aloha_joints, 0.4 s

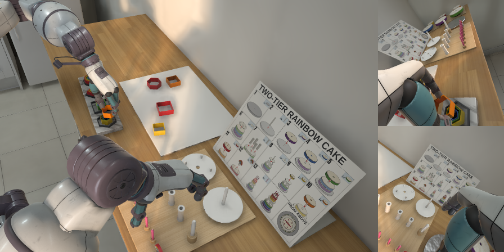R joints 132 100 -60 114 -86 87 -165, 517 -583 1126, 0 0 -100, 100 0 0, 119, tips 21 -14 152, 30 130 154, 6 130 155. L joints 134 45 -90 126 88 -54 17, 588 -30 944, 2 -3 -100, -37 93 -4, 25, tips 22 -26 153, 22 -88 155, 9 -55 79. Torso joints 285. Base. Camera 339 -887 1711, 42 58 -70, 84 -54 6
[2.345, 0.779, -1.570, 2.196, 1.531, -0.935, 0.289, 0.21, 0.022, -0.026, 0.153, 0.022, -0.088, 0.155, 0.009, -0.055, 0.079, 2.295, 1.751, -1.052, 1.998, -1.494, 1.512, -2.872, 1.00, 0.021, -0.014, 0.152, 0.030, 0.130, 0.154, 0.006, 0.130, 0.155, 0.285, 0.000, 0.000, 0.000]

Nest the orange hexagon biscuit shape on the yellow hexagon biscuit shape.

[2.336, 0.800, -1.566, 2.221, 1.553, -0.942, 0.269, 0.08, 0.022, -0.035, 0.152, 0.023, -0.079, 0.153, 0.009, -0.055, 0.079, 2.296, 1.751, -1.050, 1.998, -1.494, 1.513, -2.872, 1.00, 0.021, -0.014, 0.152, 0.030, 0.130, 0.154, 0.006, 0.130, 0.155, 0.285, 0.000, 0.000, 0.000]
